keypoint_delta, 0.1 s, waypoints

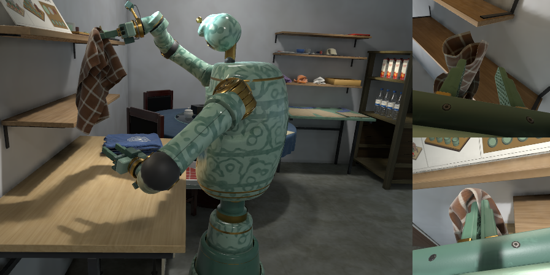R -383 -38 1180, -92 27 -28, -29 0 96, 2. L -317 343 1061, -79 -26 56, -58 0 -82, 46. Base. Camera 1397, 1 26 97, 100 -5 0

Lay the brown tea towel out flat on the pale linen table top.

R500500500499501504501501496 L494500555492492455465491460 B500501500
